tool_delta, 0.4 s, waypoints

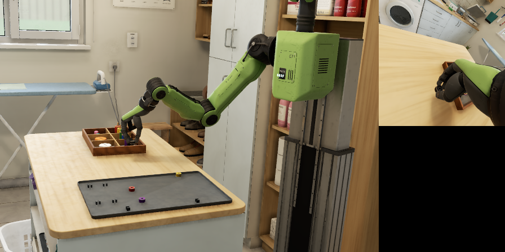R -195 479 1704, 7 100 -2, -94 7 34, 13, tips 15 31 125, 24 60 126, 6 57 125, -10 42 57. Base. Camera 574, 1 24 97, 100 -5 0

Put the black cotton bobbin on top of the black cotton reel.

R404555493491496549487t502509498i499494498m501498499r500500500 B500500500
